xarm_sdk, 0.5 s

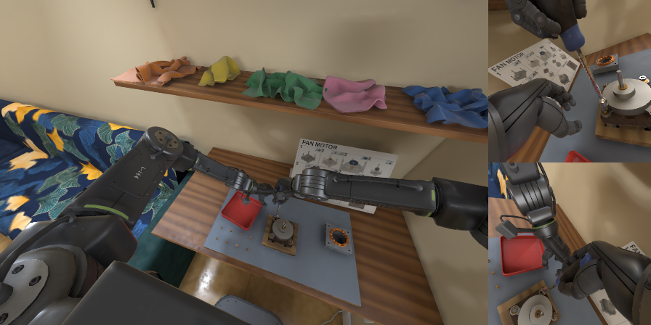R 476 11 247, -12 6 -99, 87 48 -8, 20, tips 12 22 104, 20 52 105, 5 57 105, -8 36 47, -18 35 43. L 518 45 126, -7 -32 -94, -59 78 -22, 26, tips 12 -20 104, 20 -59 106, 5 -58 105, -8 -34 55, -18 -33 50. Base. Camera 132 27 752, 66 23 -71, 33 -94 0
right.set_servo_cartesian([475.8, 10.6, 247.1, -175.6, -6.4, 118.3])
right.set_gripper_position(207)
right.move_thumb(12.0, 22.4, 104.1)
right.move_index(20.1, 52.4, 105.3)
right.move_middle(5.1, 56.7, 104.9)
right.move_ring(-8.5, 36.0, 46.5)
right.move_little(-18.2, 35.1, 42.8)
left.set_servo_cartesian([517.9, 44.7, 125.7, -166.7, -14.1, -146.0])
left.set_gripper_position(272)
left.move_thumb(12.2, -20.2, 104.2)
left.move_index(19.9, -58.7, 105.6)
left.move_middle(5.3, -58.4, 105.1)
left.move_ring(-8.5, -33.8, 55.4)
left.move_little(-18.1, -33.1, 50.3)
base.move(0.0, 0.0, 0.0)

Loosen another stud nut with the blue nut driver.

right.set_servo_cartesian([479.3, 11.9, 248.5, -176.6, -6.3, 104.4])
right.set_gripper_position(49)
right.move_thumb(12.0, 31.2, 102.0)
right.move_index(19.5, 52.0, 104.8)
right.move_middle(5.3, 49.8, 102.7)
right.move_ring(-8.9, 35.4, 47.0)
right.move_little(-17.9, 35.1, 42.8)
left.set_servo_cartesian([517.9, 45.2, 125.8, -166.7, -14.1, -146.0])
left.set_gripper_position(273)
left.move_thumb(12.3, -20.1, 104.2)
left.move_index(20.0, -58.9, 104.8)
left.move_middle(5.3, -58.6, 104.9)
left.move_ring(-8.5, -33.8, 55.5)
left.move_little(-17.7, -32.8, 49.5)
